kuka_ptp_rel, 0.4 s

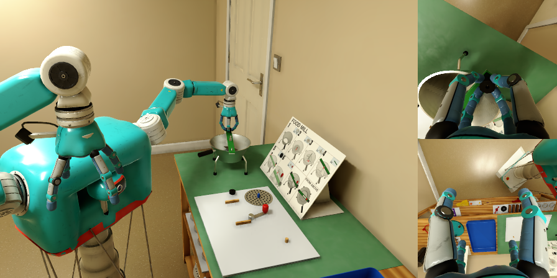R joints 137 62 -89 75 -50 116 138, 411 -236 497, 0 0 -100, 0 100 0, 126, tips 0 -73 123, 72 0 123, 0 72 123, -72 0 123. L joints 99 138 -115 68 -74 84 66, 70 804 163, 0 0 -100, -50 87 0, 19, tips 0 16 123, 16 0 123, 0 -17 122, -17 0 123. Torso joints 362. Base. Camera 892 -527 830, -53 74 -42, 82 58 0

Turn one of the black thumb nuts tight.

R: PTP_REL {A1 -0.17, A2 0.13, A3 -0.03, A4 0.35, A5 -0.01, A6 -0.25, A7 0.07}
L: PTP_REL {A1 2.79, A2 0.50, A3 -0.51, A4 -0.02, A5 -2.38, A6 1.03, A7 -48.39}
L: GRIP(4.4)
SET_torso({t1 1.6})
